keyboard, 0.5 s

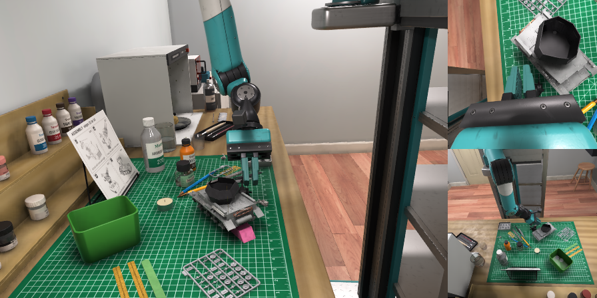R 38 314 639, -1 72 -69, -100 0 1, 7. Camera 394, -2 36 93, 100 6 0

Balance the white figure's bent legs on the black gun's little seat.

> a1 f18 s6 e1
